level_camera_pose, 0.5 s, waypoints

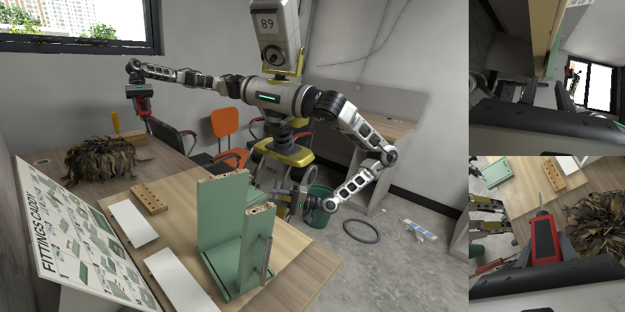R -384 290 1010, 28 84 -47, -87 1 -49, 42. L 178 519 745, -98 0 21, 0 -100 0, 34. Base. Camera 533, 3 43 90, 100 -6 0
R404573503528584453413501451042 L545630436402500521500400500034 B500500500

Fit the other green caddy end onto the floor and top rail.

R404572503528583453413501451032 L533629434402501520499400500034
